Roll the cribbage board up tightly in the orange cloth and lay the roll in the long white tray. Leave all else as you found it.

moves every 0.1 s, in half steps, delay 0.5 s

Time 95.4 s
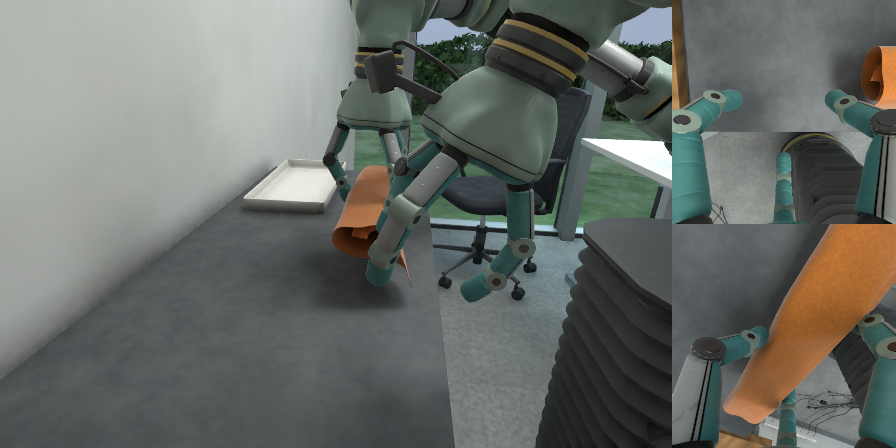C521 R508544391495600500599505484093t500474648i556540646m443540646e569483432 L515541326460591507469480593090t500553647i545473647m454473647e563492257

R460484608502500510500t500512496
R459486606503498514500
R459488606503498520500
R459490606506500526500t500513496
R459490606505500530500
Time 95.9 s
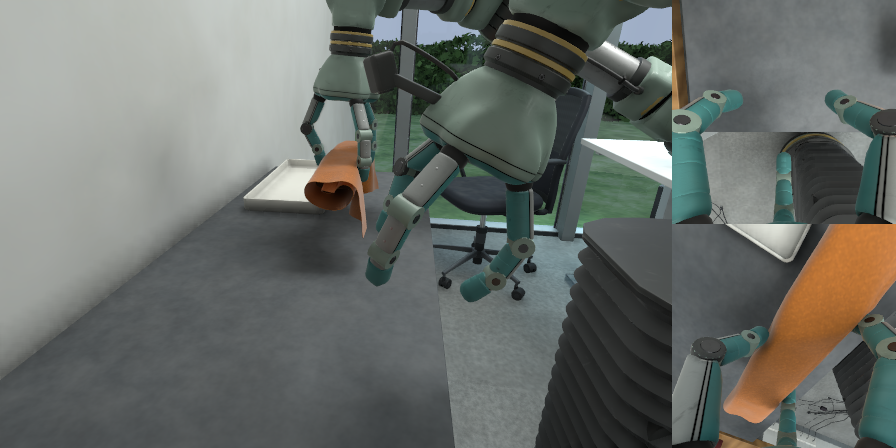C521 R498539414491600501598509485093t500474648i556540646m443540646e570485439 L515541326460591506469480593090t500553647i545473647m454473647e563492257

R459492604505500530500t500513495
R459492604505498530500t500514494
R460494601505500530500t500515494
R462498596503500531500t500515494
R466502588503500531500
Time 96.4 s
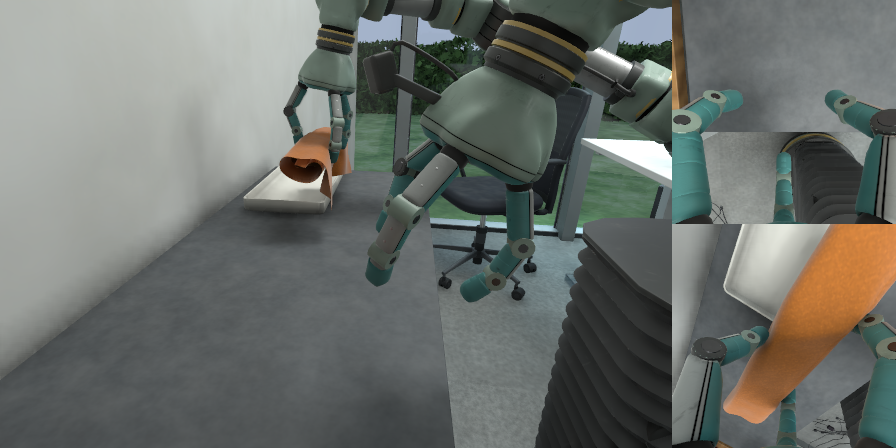C521 R488537437476597503596524486093t500474648i556540646m443540646e571488448 L515541326460591506469480593090t500553647i545473647m454473647e563492257

R470504582505500528500
R474506572504498526500
R480504555503500520500
R487502537502500516500
R495498519
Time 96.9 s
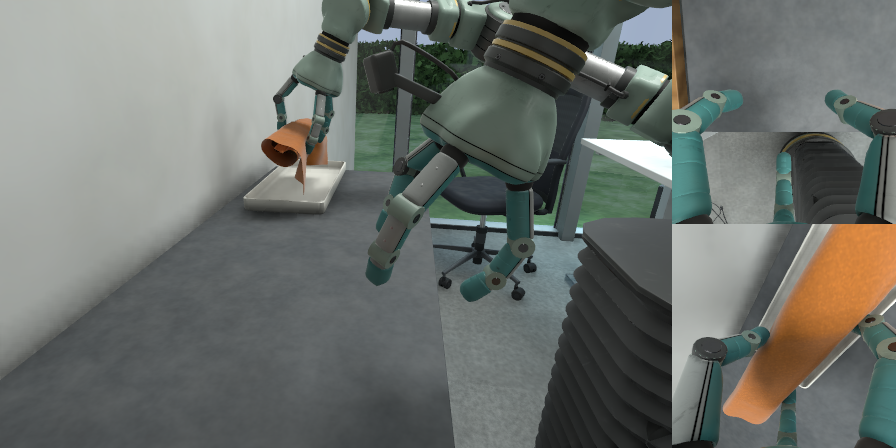C521 R478536457457590506589544487093t500475648i556540646m444540646e574492457 L515541326460591506469480593090t500553647i545473647m454473647e563492257

hold
R503496501
hold
hold
hold
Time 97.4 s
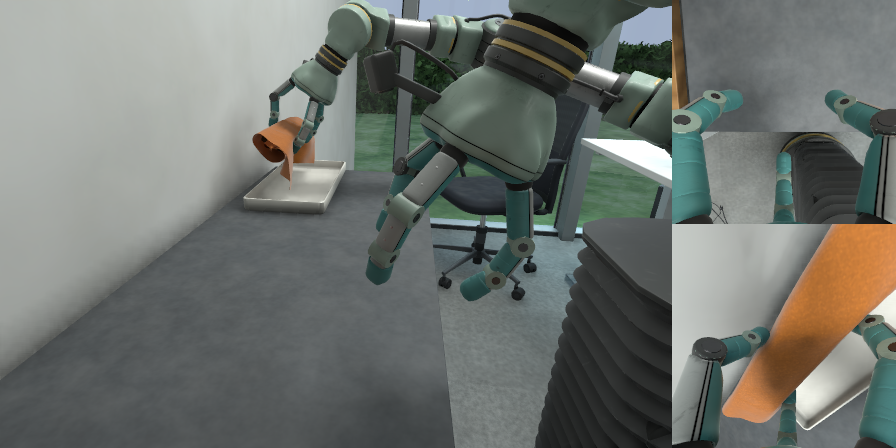C521 R472538471442581508580558489093t500475648i556540646m444540646e577498466 L515541327460591506469480593090t500553647i545473647m454473647e563492257

hold
R505496496
R504496494
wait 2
R504496499
hold
R504498499
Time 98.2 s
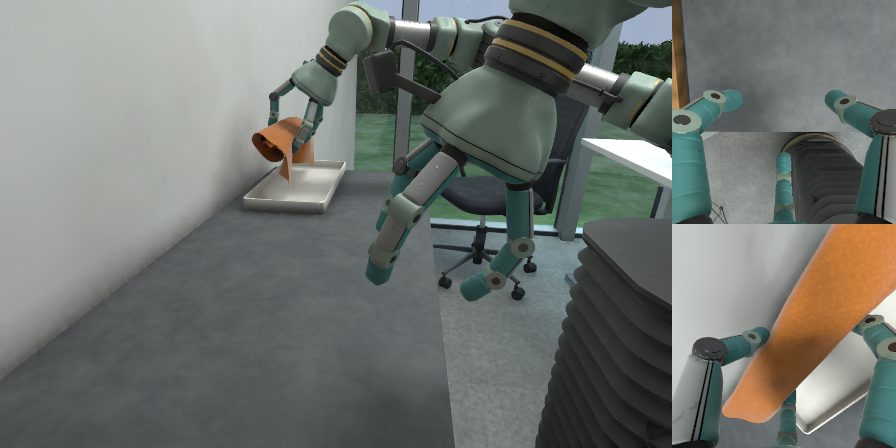C521 R472538471442581508580559489093t500475648i556540646m444540646e577498467 L515541327460591506469480593090t500553647i545473647m454473647e563492257

R502506499
R500516500
R502532499501500497500
R506544500500500494500
R514550499498500488500
R525548497498500484500
R532546494497500480500
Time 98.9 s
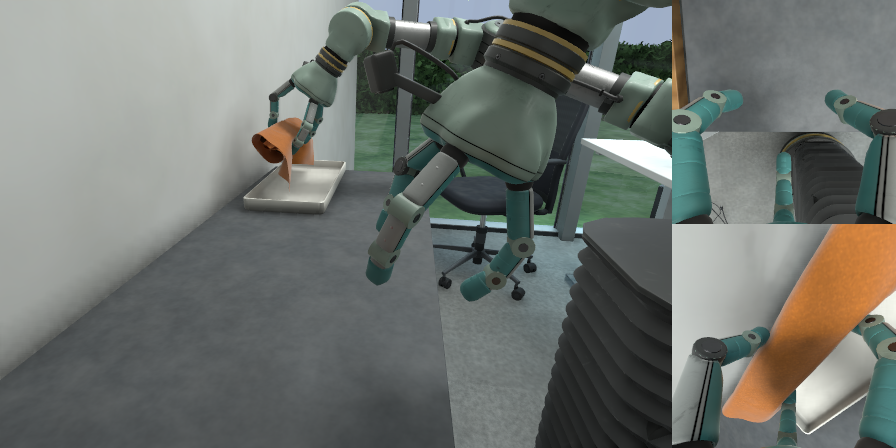C521 R472539471442581508580559489093t500475648i556540646m444540646e577499467 L515541327460591506469480593090t500553647i545473647m454473647e563492257

R534544493498500477500
R533538496498500477500
R528532495498500477500
R525528497497500480500
R520522497497500480500
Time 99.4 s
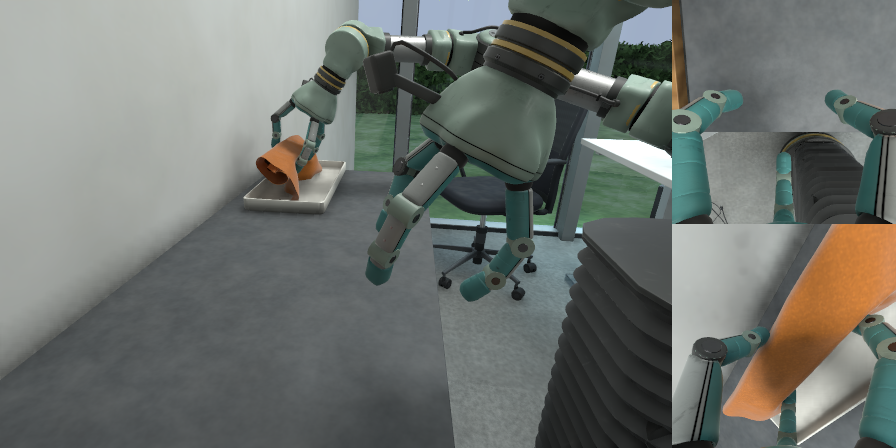C521 R475550471450586507585551488093t500475648i556540646m444540646e576502467 L515541327460591506469480593090t500553647i545473647m454473647e563492257

R516516496498500484500
R511508496498500488500
R509504496
hold
hold
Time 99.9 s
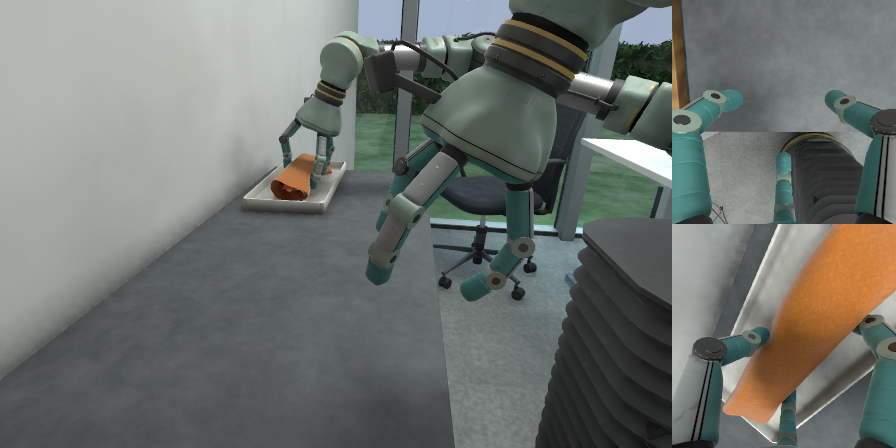C521 R480558470463593505592537487093t500475648i556540646m444540646e573504465 L515541327460591506469480593090t500553647i545473647m454473647e563492257

hold
hold
hold
R504498500
hold
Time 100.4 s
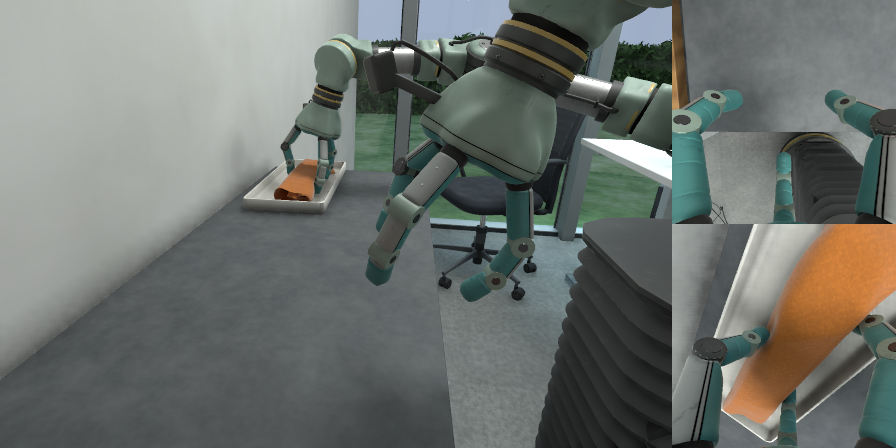C521 R482560470470595504594531487093t500475648i556540646m444540646e571506462 L515541327460591506469480593090t500553647i545473647m454473647e563492257

hold
R504496500
Rt500495499
Rt500493500
Rt500493500
Rt500490501
Rt500490500m500498500
hold
R504500499t500492499
Rt500492499
Rt500492499
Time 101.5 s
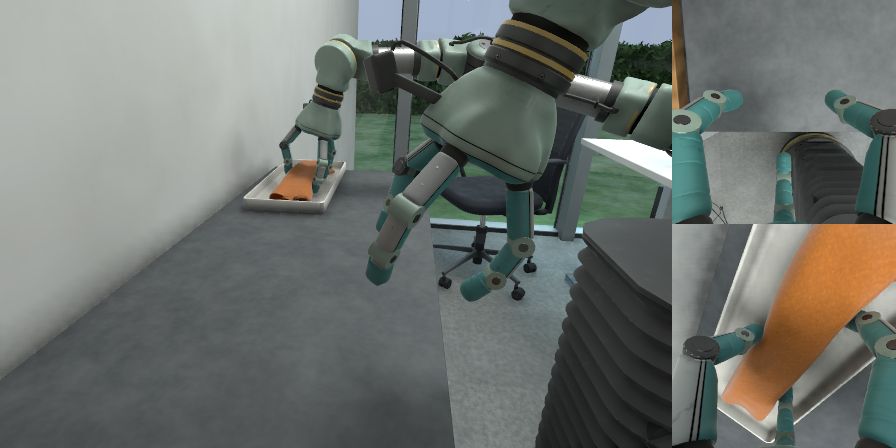C521 R482560470470595504594530487094t500467648i557534647m443534647e571506462 L515541327460591506469480593090t500553647i545473647m454473647e563492257

Rt500493499
hold
hold
hold
hold
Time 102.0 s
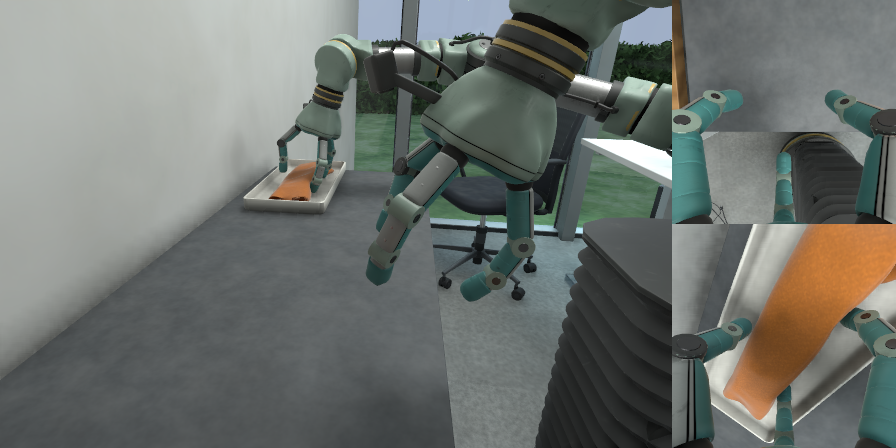C521 R482560470470595504594531487103t500453647i557533647m443533647e571506462 L515541327460591506469480593090t500553647i545473647m454473647e563492257

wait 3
R506494500t500487500
R506490500i500499500
R510482498
R512472498
R516458498
R520446497t500499500
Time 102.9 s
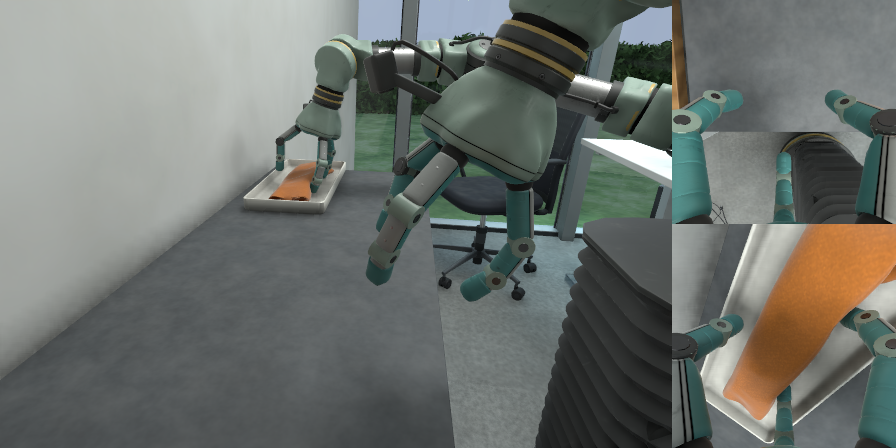C521 R482560470470595504594530487107t500448647i557533647m443533647e571506462 L515541327460591506469480593090t500553647i545473647m454473647e563492257

R532438494
R546436491
R570438488
R587440486
R595444485e580444551
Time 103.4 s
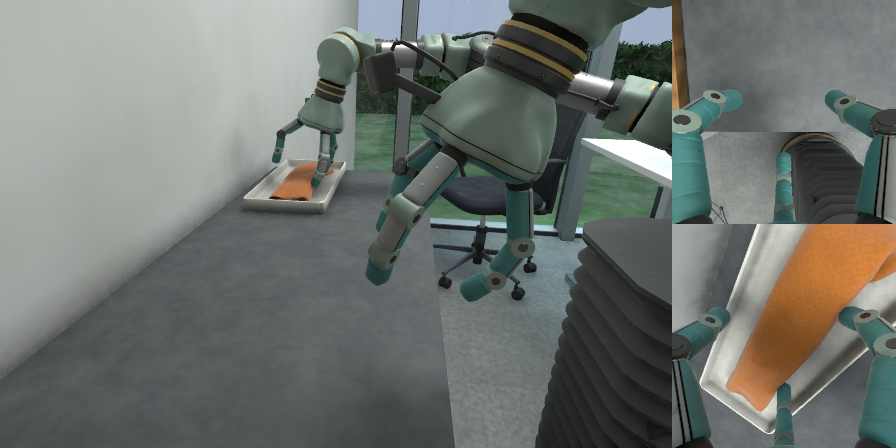C521 R483556470470595504594531487115t500435647i557533647m443533647e572503463 L515541327460591506469480593090t500553647i545473647m454473647e563492257

R592450484e574452542
R574462486
R552474491
R528484495
hold
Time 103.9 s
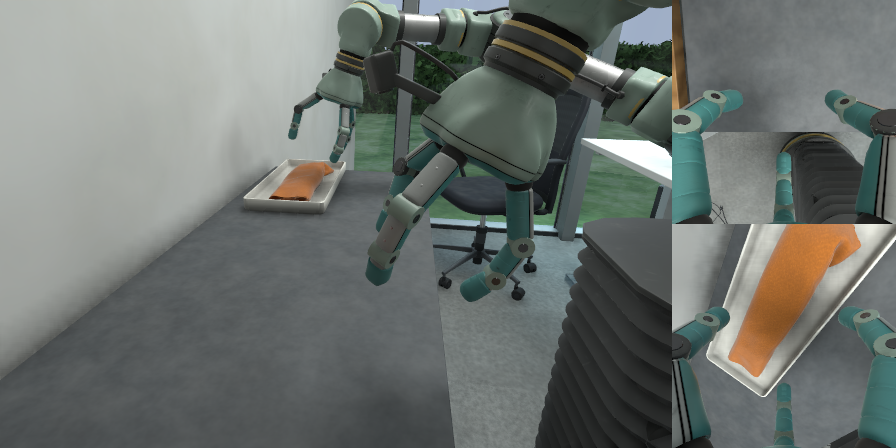C521 R494543468469595504594531487115t500435647i557533647m443533647e583492471 L515541327460591506469480593090t500553647i545473647m454473647e563492257

hold
hold
hold
hold
hold
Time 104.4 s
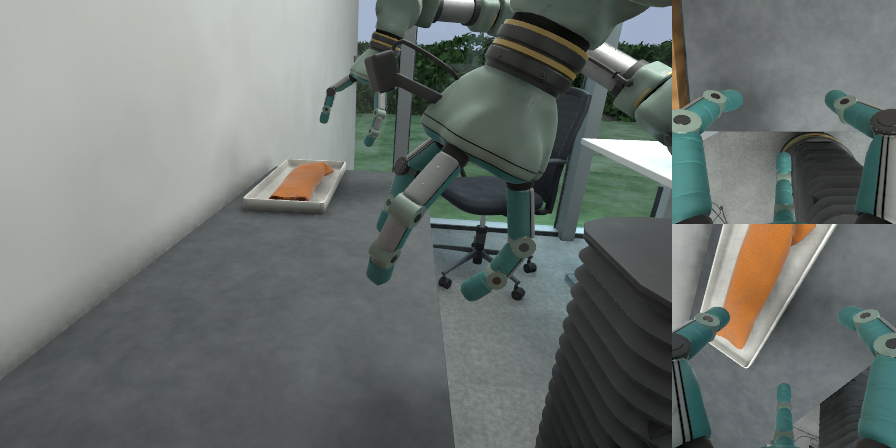C521 R509535466469595504594531487115t500435647i557533647m443533647e596485478 L515541327460591506469480593090t500553647i545473647m454473647e563492257

hold
R499498498
hold
hold
hold
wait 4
